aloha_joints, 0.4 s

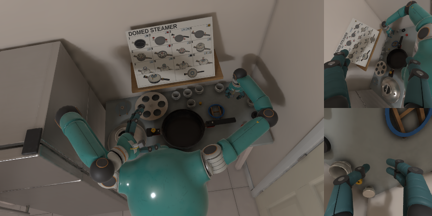R joints 69 84 -57 81 -88 82 134, 508 -488 919, 6 -1 -100, 51 86 2, 37, tips 0 -27 146, 12 27 146, -12 27 147. L joints 160 48 -24 117 -68 110 -48, 103 10 1434, 70 -55 -45, -67 -29 -68, 126, tips 0 75 145, 12 -74 147, -12 -74 147. Torso joints 460. Base. Camera -280 -93 2178, 53 5 -85, -11 -99 -12
[2.797, 0.845, -0.411, 2.042, -1.183, 1.916, -0.834, 1.00, 0.000, 0.075, 0.145, 0.012, -0.074, 0.147, -0.012, -0.074, 0.147, 1.210, 1.470, -0.990, 1.409, -1.533, 1.436, 2.347, 0.29, 0.000, -0.027, 0.146, 0.012, 0.027, 0.146, -0.012, 0.027, 0.147, 0.460, 0.000, 0.000, 0.000]

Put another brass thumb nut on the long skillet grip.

[2.796, 0.846, -0.411, 2.042, -1.182, 1.916, -0.834, 1.00, 0.000, 0.075, 0.145, 0.012, -0.074, 0.147, -0.012, -0.074, 0.147, 1.259, 1.328, -1.008, 0.895, -1.575, 1.441, 2.160, 0.29, 0.000, -0.028, 0.146, 0.012, 0.027, 0.146, -0.012, 0.027, 0.147, 0.460, 0.000, 0.000, 0.000]
